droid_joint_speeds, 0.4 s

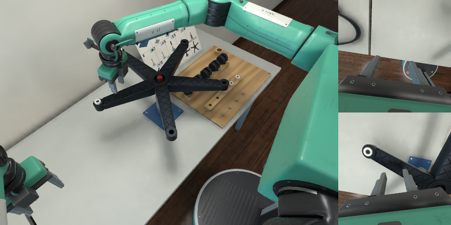R joints 95 10 -90 72 -91 88 -128, 686 25 298, 12 1 -99, 17 -98 1, 40. L joints 106 65 -96 98 98 -96 21, 576 420 338, 0 -1 -100, -21 -98 1, 72. Torso joints 627. Base. Camera 243 350 843, 32 -47 -82, -85 -52 -3

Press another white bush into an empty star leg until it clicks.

[0.00, 0.59, 0.01, 0.80, 0.02, 0.04, 0.37, 0.64, 0.00, 0.00, 0.00, 0.00, 0.00, 0.00, 0.00, 0.35, 0.000, 0.000, 0.000, 0.000]
